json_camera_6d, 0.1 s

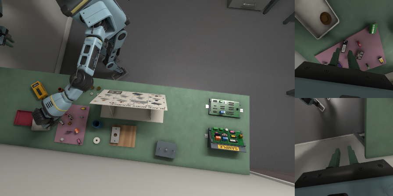R -917 -368 1264, 0 22 98, -8 97 -22, 24. L -590 153 1236, -1 23 97, 76 -63 15, 25. Base. Camera 1302, 0 -23 -97
{"right": {"position": [-0.917, -0.368, 1.264], "rotation": [0.997, 0.073, -0.020, -0.075, 0.973, -0.220], "gripper": 0.024}, "left": {"position": [-0.590, 0.153, 1.236], "rotation": [-0.651, -0.740, 0.170, 0.759, -0.632, 0.154], "gripper": 0.025}, "base": [0.000, 0.000, 0.000]}

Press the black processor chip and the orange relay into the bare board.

{"right": {"position": [-0.917, -0.367, 1.264], "rotation": [0.997, 0.071, -0.020, -0.074, 0.973, -0.220], "gripper": 0.024}, "left": {"position": [-0.590, 0.152, 1.237], "rotation": [-0.651, -0.740, 0.170, 0.759, -0.633, 0.153], "gripper": 0.025}, "base": [0.000, 0.000, 0.000]}
